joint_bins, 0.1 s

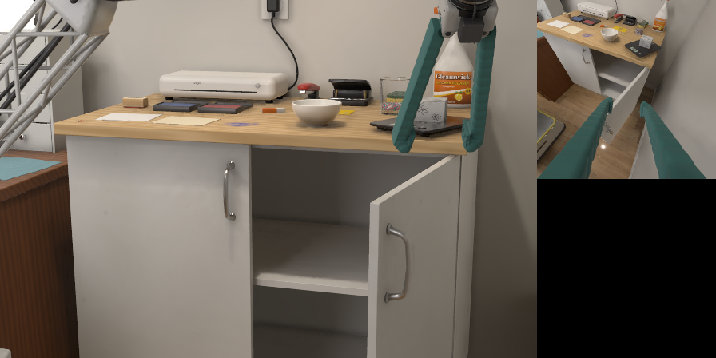R joints -7 39 54 38 94 79, 969 369 453, -19 59 -78, 95 31 1, 91. Torso joints 133. Camera 1128 -1123 717, -29 93 -22, 95 30 -1

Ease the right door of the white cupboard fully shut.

130 130 126 121 131 122 122 128
